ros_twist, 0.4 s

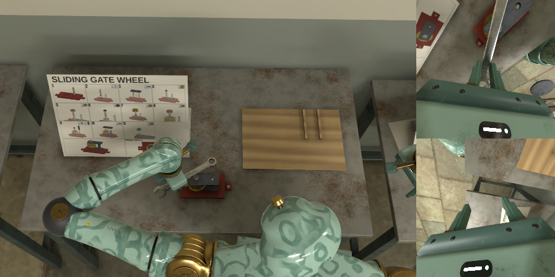R 396 -300 1055, 1 1 -100, 86 51 1, 70. L 341 337 963, 1 -1 -100, -77 -63 -1, 19. Base. Camera -118 167 2222, 44 6 -90, 13 -99 0

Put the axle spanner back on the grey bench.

right_twist: {linear: {x: 0.000, y: 0.000, z: 0.000}, angular: {x: 0.00, y: 0.00, z: 0.00}}
right_gripper: {position: 0.070}
left_twist: {linear: {x: -0.056, y: 0.116, z: 0.000}, angular: {x: 0.00, y: -0.02, z: 1.12}}
left_gripper: {position: 0.000}
cmd_vel: {linear: {x: 0.000, y: 0.000}, angular: {z: 0.000}}
